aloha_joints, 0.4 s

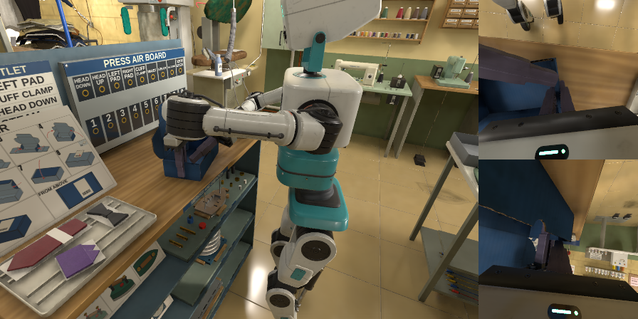R joints 59 36 -81 128 -159 42 47, 429 92 86, 49 78 -39, -85 52 -1, 0. L joints 101 26 -106 93 -80 79 -117, 473 100 27, 0 0 -100, 3 100 0, 10. Torso joints 397. Base. Camera 142 832 525, 14 -86 -49, -98 -18 3
[1.764, 0.453, -1.848, 1.628, -1.399, 1.373, -2.033, 0.07, 1.025, 0.630, -1.411, 2.227, -2.775, 0.728, 0.815, 0.00, 0.397, 0.000, 0.000, 0.000]

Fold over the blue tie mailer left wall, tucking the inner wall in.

[1.765, 0.452, -1.847, 1.626, -1.398, 1.374, -2.026, 0.18, 1.034, 0.622, -1.429, 2.209, -2.748, 0.744, 0.808, 0.00, 0.396, 0.000, 0.000, 0.000]
